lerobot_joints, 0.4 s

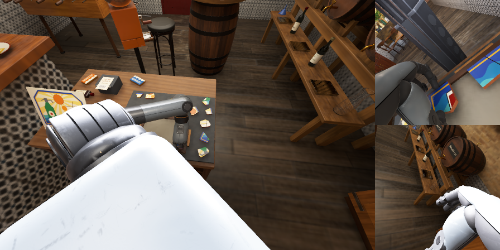R joints 70 78 -31 97 -101 92 -147, 560 -232 1346, 0 0 -100, 100 0 0, 96, tips 17 -13 122, 29 106 123, 6 107 125, -18 107 121. L joints -17 52 -10 121 81 -98 -113, 273 297 862, 3 -7 -100, 74 68 -2, 25, tips 17 -18 108, 26 -74 109, 6 -45 64, -14 -43 56. Torso joints 771. Base. Head 47 57. Camera 97 51 1512, 37 40 -84, 73 -68 0
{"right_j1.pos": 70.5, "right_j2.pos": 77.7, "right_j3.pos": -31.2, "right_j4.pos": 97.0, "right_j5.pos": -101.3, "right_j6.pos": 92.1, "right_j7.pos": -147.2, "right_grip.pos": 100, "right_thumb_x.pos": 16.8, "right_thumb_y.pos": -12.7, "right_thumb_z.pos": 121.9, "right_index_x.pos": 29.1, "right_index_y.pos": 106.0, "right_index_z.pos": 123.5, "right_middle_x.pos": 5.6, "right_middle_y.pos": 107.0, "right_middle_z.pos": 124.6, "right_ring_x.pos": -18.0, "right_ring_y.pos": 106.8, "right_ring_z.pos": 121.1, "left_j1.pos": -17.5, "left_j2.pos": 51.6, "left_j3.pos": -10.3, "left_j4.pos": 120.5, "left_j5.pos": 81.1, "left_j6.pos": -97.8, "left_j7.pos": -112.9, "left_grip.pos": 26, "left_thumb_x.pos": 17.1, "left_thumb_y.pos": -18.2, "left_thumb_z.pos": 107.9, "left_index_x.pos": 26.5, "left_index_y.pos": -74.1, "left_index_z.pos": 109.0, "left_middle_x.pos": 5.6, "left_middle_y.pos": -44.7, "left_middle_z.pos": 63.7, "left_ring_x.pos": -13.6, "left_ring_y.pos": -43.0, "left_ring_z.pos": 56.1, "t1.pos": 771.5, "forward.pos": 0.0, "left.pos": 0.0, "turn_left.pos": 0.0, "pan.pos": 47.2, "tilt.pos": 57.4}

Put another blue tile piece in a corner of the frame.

{"right_j1.pos": 70.5, "right_j2.pos": 77.7, "right_j3.pos": -31.2, "right_j4.pos": 97.0, "right_j5.pos": -101.3, "right_j6.pos": 92.1, "right_j7.pos": -147.2, "right_grip.pos": 100, "right_thumb_x.pos": 16.8, "right_thumb_y.pos": -12.7, "right_thumb_z.pos": 121.9, "right_index_x.pos": 29.1, "right_index_y.pos": 105.9, "right_index_z.pos": 123.5, "right_middle_x.pos": 5.6, "right_middle_y.pos": 107.0, "right_middle_z.pos": 124.6, "right_ring_x.pos": -18.0, "right_ring_y.pos": 106.8, "right_ring_z.pos": 121.1, "left_j1.pos": -17.0, "left_j2.pos": 51.1, "left_j3.pos": -11.6, "left_j4.pos": 119.3, "left_j5.pos": 80.1, "left_j6.pos": -97.0, "left_j7.pos": -113.5, "left_grip.pos": 10, "left_thumb_x.pos": 18.8, "left_thumb_y.pos": -24.2, "left_thumb_z.pos": 106.5, "left_index_x.pos": 26.5, "left_index_y.pos": -67.3, "left_index_z.pos": 106.9, "left_middle_x.pos": 5.6, "left_middle_y.pos": -44.3, "left_middle_z.pos": 63.9, "left_ring_x.pos": -13.5, "left_ring_y.pos": -43.0, "left_ring_z.pos": 56.0, "t1.pos": 771.5, "forward.pos": 0.3, "left.pos": 0.0, "turn_left.pos": 0.0, "pan.pos": 47.1, "tilt.pos": 57.4}
